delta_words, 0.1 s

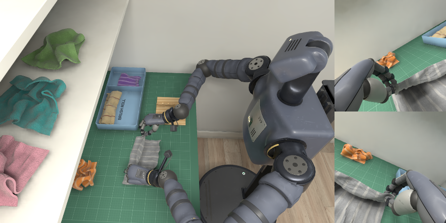R -106 981 652, -38 91 -18, -92 -35 17, 0, tips 16 43 122, 24 55 125, 6 54 123, -10 43 56, -22 42 51. L -145 979 446, -29 91 30, 92 35 -17, 0, tips 16 -44 122, 24 -55 124, 6 -53 124, -10 -43 56, -22 -42 51. Base. Camera 1840, 0 78 63, 100 0 0

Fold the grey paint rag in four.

R right 10 down 3 near 1 tipaway 0t501505498i499496499m501499499r500500500l501499501 L right 10 down 3 near 1 tipright 1t500495498i499503499m500502499r500501500l500500500 B500500500
